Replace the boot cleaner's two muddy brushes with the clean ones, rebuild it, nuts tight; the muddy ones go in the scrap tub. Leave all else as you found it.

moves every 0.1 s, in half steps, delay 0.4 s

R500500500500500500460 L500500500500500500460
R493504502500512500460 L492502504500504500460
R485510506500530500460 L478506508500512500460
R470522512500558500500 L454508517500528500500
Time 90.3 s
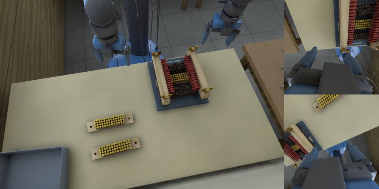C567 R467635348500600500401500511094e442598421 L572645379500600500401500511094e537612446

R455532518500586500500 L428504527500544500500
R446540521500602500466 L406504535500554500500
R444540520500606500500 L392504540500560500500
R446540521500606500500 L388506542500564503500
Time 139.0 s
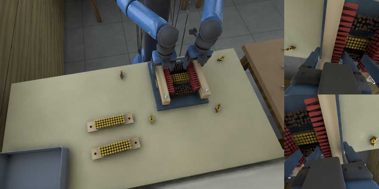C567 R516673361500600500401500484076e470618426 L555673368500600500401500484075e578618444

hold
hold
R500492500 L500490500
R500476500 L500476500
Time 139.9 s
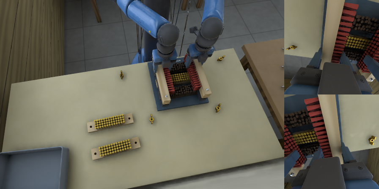C567 R516670361500600501401500484056e470618426 L555670368500600501401500484057e578618444

R454476487 L551478497500490500500
R437504483 L571510497500486500500
R428526482 L580538499498484499500
R428550482 L585558498498484499500
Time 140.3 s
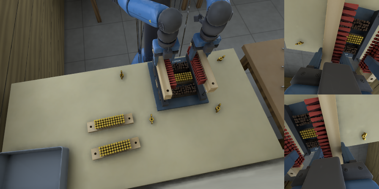C567 R515654361500600500401500484056e471618424 L556654368500600500401500483057e577618442

R430574483 L589570496498482499500
R443592485 L574580497498486499500
R465604493 L547594499500492497500
R484596495 L523592500500496497500
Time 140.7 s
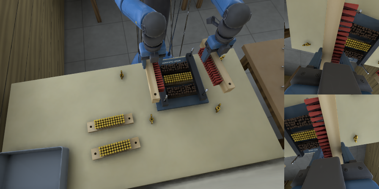C567 R501657357501600501401501484056e470618427 L572659367499600500404499472057e578618444

R494576498497500500500 L507576501
R499550502 L500552500
R500528503 L499530502
R502512501 L499514502
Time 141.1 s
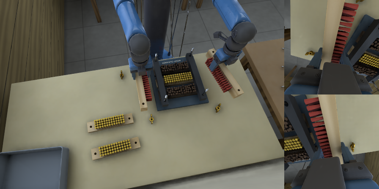C567 R491678354500600501401500484056e469618431 L585678366500600501407500464057e577618445

hold
R500498500
hold
hold
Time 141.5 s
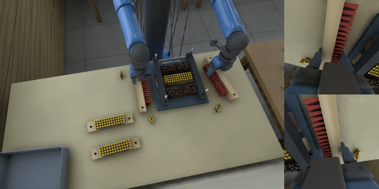C567 R490688354500600501401500484056e469618430 L586688366500600501407500464057e577618445

R500500500500500500519 L500500500500500500519
hold
hold
hold
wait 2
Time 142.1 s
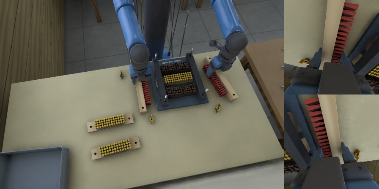C567 R491689354500600500401500484058e469618430 L586689366500600500407500464057e577618445

R499492502 L500488500
R499476502 L500470500
R502452504 L493448505
R508426509 L484424510500502500500
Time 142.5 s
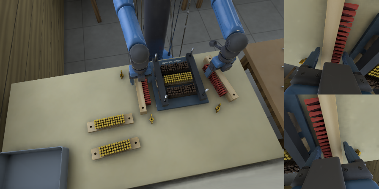C567 R491689354500600500401500484075e469618430 L586689366500600500407500464076e577618445

R520416526 L462416526500508500500
R539420554500500500500 L432424548500514500500
R551428568 L415436560500516500500
R550436570 L416444558500516500500
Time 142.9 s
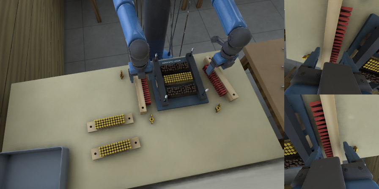C567 R491681355500600500401500484075e469618431 L585680367500600500407500464076e577618446

R543462559 L432462548502514501500
R535498543 L454490533502508501500
R530534533 L466526521502506501500
R526564531 L467562520502506501500
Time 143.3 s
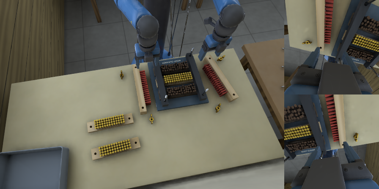C567 R500664366500600499401500484075e465617437 L570664377501600499404500474076e578617455

R521568529 L470572522502506501500
R515552522 L477558520499506502500
R510530513 L486534512
hold
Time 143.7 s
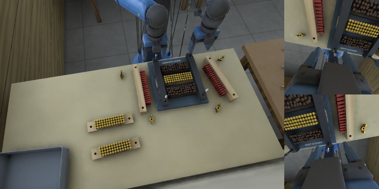C567 R507666376500600500401500484075e460616439 L559665384501600500402501481076e582616459

hold
hold
R500500500
R500502500500500500473 L500502500500500500473
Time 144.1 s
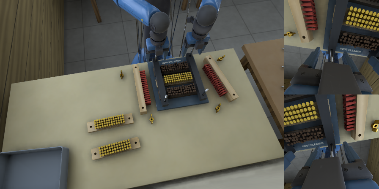C567 R510676380500600500401500484075e457616440 L555676387500600499401500484076e585616461

R500514500 L500516500
R500528500 L500530500
R500534500 L500534500
R500532500 L498532499
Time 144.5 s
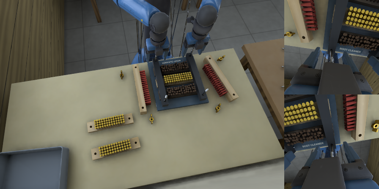C567 R510676380500600500401500484075e457616440 L555676387500600499401500484076e585616462

R500520500 L498520499
hold
R500500500
hold
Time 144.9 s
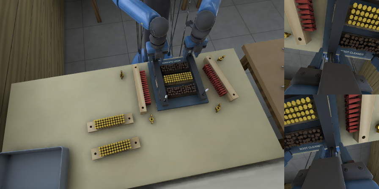C567 R510682380500600500401500484048e457616439 L555682387500600500401500484049e585616461

R500500500500500500460 L500500500500500500460
R500500500500500500460 L500500500500500500460
R500500500500500500460 L500498500500500500460
hold
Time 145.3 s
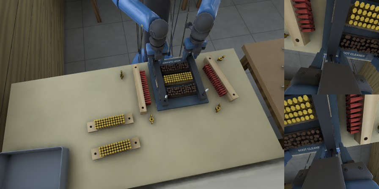C567 R510684380500600500401500484048e458616439 L555684387500600499401500484049e585616461

R500498500 L500500500500500500464
R500498500500500500465
hold
hold
R500496500 L500498500
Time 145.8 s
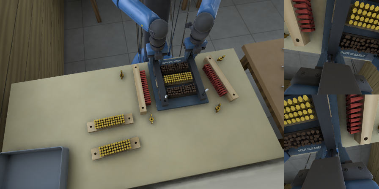C567 R510684380500600500401500484034e458616439 L555684387500600499401500484028e585616461

R500482500 L500482500
R500464500 L500462500
R500440500 L500438500
R500422500 L500420500
R500414500 L500412500
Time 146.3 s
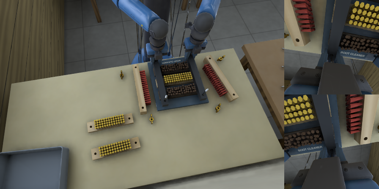C567 R510684380500600500401500484027e458616439 L555684387500600500401500484027e585616461

R498416499 L503414500
R490426497499496502500 L514430496
R473442492499492502500 L529450489
R443476485500484500500 L559486480
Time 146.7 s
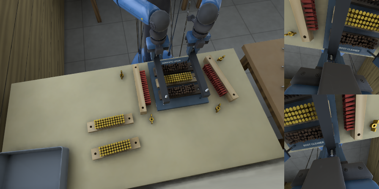C567 R510671380500600500401500484027e457616440 L555671387500600499401500484027e585616461

R415508479500476500500 L588518470
R397524472499472502500 L604536465
R385530468499468502500 L612542461
R381532467499466502500 L615544461500500497500
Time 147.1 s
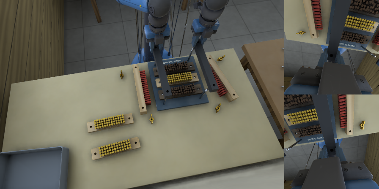C567 R507655379500600500402500481027e459616439 L558655386500600500401499484027e583616459

R382532469498468503500 L615544461
R382532469498468503500 L615546461
R381532467499466502500 L607548464
R381530467499466502500 L575564475
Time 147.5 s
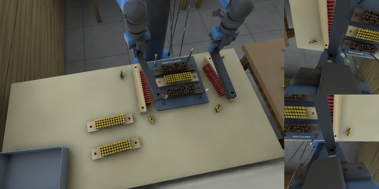C567 R485659373501600501408501460027e464615448 L580661379499600500401499484027e577617457

R382530469498468503500 L542580485
R385532471498468503500 L516582492
R394538473499470502500 L504572498
R426556480499480502500 L500550500
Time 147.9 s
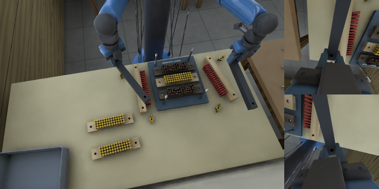C567 R460666366501600501421501439027e475616443 L604672370499600501401499484027e576618445

R462576490499490502500 L498526499
R485578496 L500510500
R497568498
R503546500
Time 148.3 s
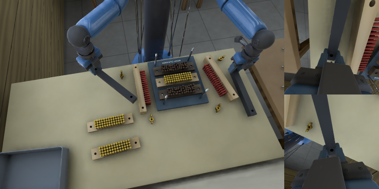C567 R435673360501600500438501422027e474618429 L610689368500600501401500484027e578618440

R503524500
R500510500
R500502500
hold
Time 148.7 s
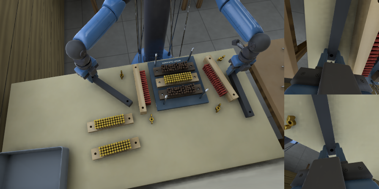C567 R430689358500600500441500419027e472618425 L610692368500600500401500484027e578618440

hold
R500500500500500500529 L499500502500500500529
hold
hold
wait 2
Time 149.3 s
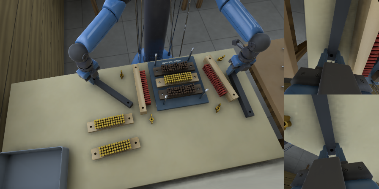C567 R430692358500600500442500419027e472618425 L610692368500600500401500484027e578618440

hold
hold
hold
R500490500 L501488498
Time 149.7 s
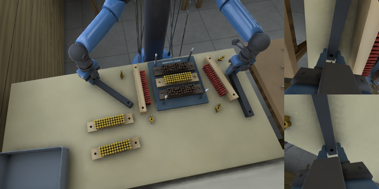C567 R430693358500600500442500419041e472618425 L610692368500600500401500484038e578618440

R500474500 L501468498
R503454500 L500456500
R506432499500498500500 L499452502
R521432496500494500500 L499462502
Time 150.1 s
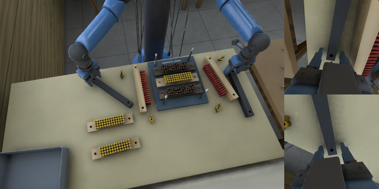C567 R430693358500600500442500419056e472618425 L610692368500600500401500484056e578618440

R549454493501490498500
R580476486501484498500 L500498500
R604490480500478500500
R619498479500474500500
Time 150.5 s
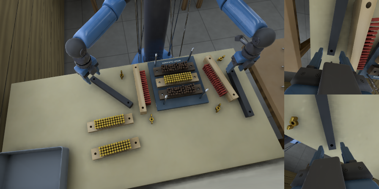C567 R430682358500600500442499419056e472618426 L610684368500600500401500484056e578618441

R623502477500474497500
R623502477500474497500
R623502477498474499500
R623502477500474497500
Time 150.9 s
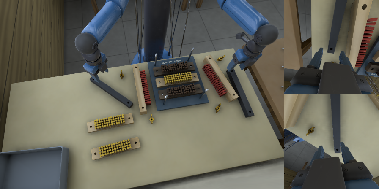C567 R447676355499600500452500412056e473618431 L610682368500600500401500484056e578618441

R621500476500474497500
R621500476501474498500
R624500475501474498500
R624500475500474497500
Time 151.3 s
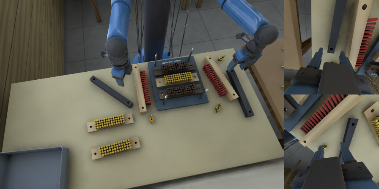C567 R474676350499600500471500404056e471618430 L610682368500600500401500484056e578618441

R623500477500474497500
R620500477498474499500
R614500478498476499500
R593502482501482498500
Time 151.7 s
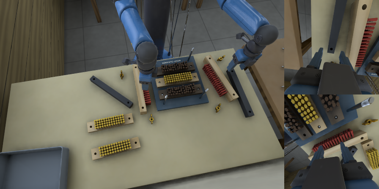C567 R501676345499600500490500400056e473618420 L610682368500600500401500484056e578618441

R564502487501488498500
R533502493500492497500
R512502497 L499498502
hold
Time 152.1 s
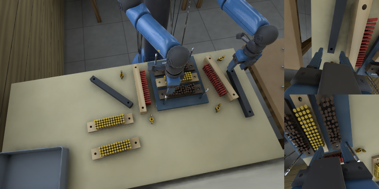C567 R527676340499600500510500400056e482616407 L610682368500600500401500484056e578618441

hold
hold
R500510500
R500524500
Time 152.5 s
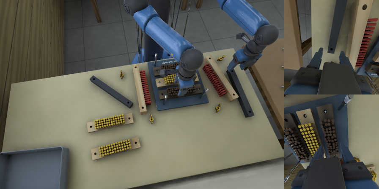C567 R536677338500600500516500401056e487614402 L610682368500600500401500484056e578618441

R500544500
R500554500
R500546500
R500530500
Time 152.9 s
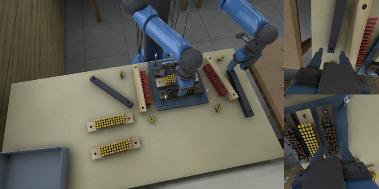C567 R536678338501600500516500401056e487614402 L610682368500600500401500484056e578618441

R499516502
hold
hold
hold
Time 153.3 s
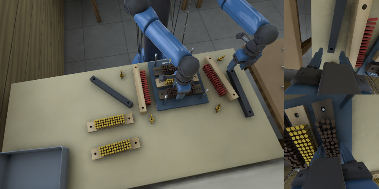C567 R536688338501600500516500401056e488614401 L610682368500600500401500484056e578618441

R500498500499500502482
hold
hold
hold
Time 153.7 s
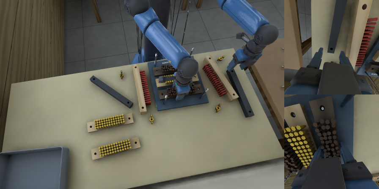C567 R536690338501600500516500401056e488613401 L610682368500600500401500484056e578618441

hold
hold
R500492500 L500490500
R500478500 L500472500
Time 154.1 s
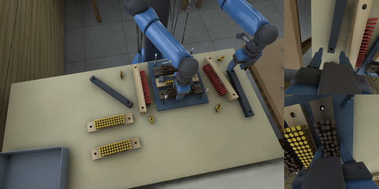C567 R536690338500600499516499401047e489613401 L610682368500600500401500484056e578618441

R500452500 L500446500
R500420500 L500418500
R502402501 L500416500
R502398501 L499438502
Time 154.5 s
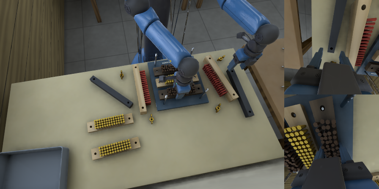C567 R536689338500600499516500401046e489614401 L610681368500600500401500484056e578618441

R500412500 L499464502
R500440500 L500486500
R500468500
R501488498
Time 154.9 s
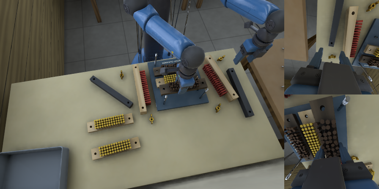C567 R536671338500600499516499401046e487614402 L610664368500600499401500484056e578618441

hold
hold
R499498502
B501498500
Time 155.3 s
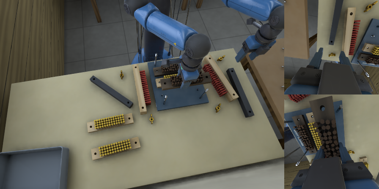C567 R536660338500600499516499401046e488614402 L610661368500600500401500484056e578618440

B502492500
B504482500
R496500499501500498500 L497498498 B506473500
B508464500
B509457500
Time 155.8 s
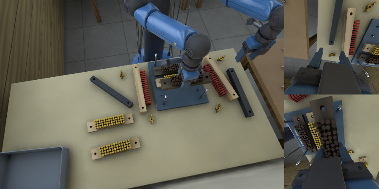C567 R536659338500600499516499401046e488614401 L610661368500600500401500484056e578618440

B511450499
B512445499
B513441500
B514438500
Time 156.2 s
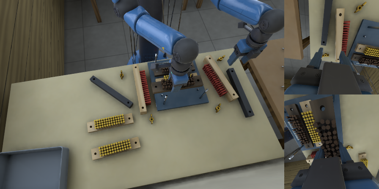C567 R523660333500600500516500401046e477614397 L598661363500600500401500484056e568618435

R498498499 B515436500
B515435500
B514435500
B514437499
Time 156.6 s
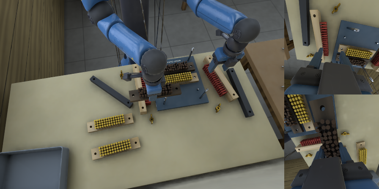C567 R499660324500600500516500401046e454614388 L573661353500600500401500484056e545618426

B513440499
B512444500
B511450500
B510456500
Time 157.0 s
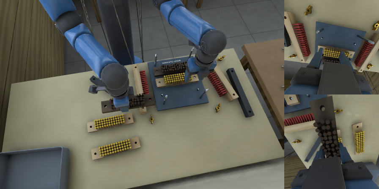C567 R471660312500600500516500401046e427614376 L545661342500600500401500484056e517618415

B509463500
B507472500
B504481500
B502490500
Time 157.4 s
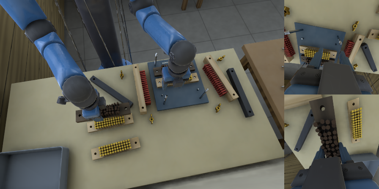C567 R448660303501600500516500401046e403614367 L522661332500600500401500484056e493618405

hold
hold
hold
hold
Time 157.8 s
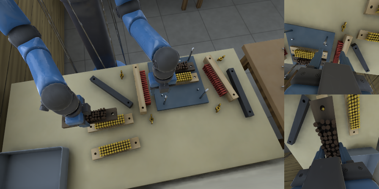C567 R437660298501600500516500401046e390614362 L511661327500600500401500484056e480618400

hold
hold
hold
hold
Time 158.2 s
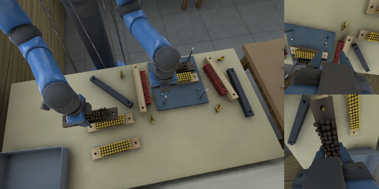C567 R438659299500600500516500401046e390614361 L512661328500600500401500484056e480618400

hold
R481498498 L487496494500512500500
R457498494 L467494484500526500500
R420500488 L439508470500548500500
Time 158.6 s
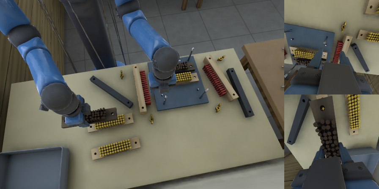C567 R437660298500600500516500401046e390614361 L511661328500600500401500484056e480618400

R390500482 L413526459500568500500
R378498480 L396538451500580500500
R382498481 L391546448500586500500
R411500486 L392548446499588502500
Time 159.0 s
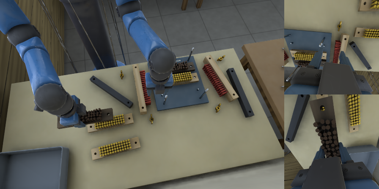C567 R431659297500600500516500401046e387614362 L507660325500600500400500498056e480618399

R445500492 L392548446499588502500
R475498496 L397544450499582502500
L408540455499574502500
R500498500 L432530467499556502500
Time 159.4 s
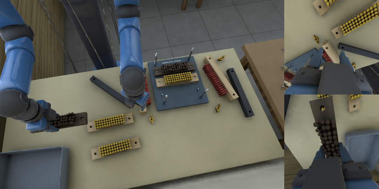C567 R405660293501600500516500401046e379616367 L484670314501600500418500557056e480618395

L458518479499534502500
L482508491499516502500
L496502499
L500498500
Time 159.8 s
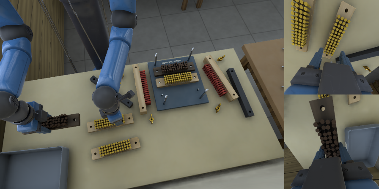C567 R400660292500600500516500401046e378617367 L462679304500600500464500593056e476616384

hold
L500502500500500500507
L502510501500504500500
L502522504500508500500
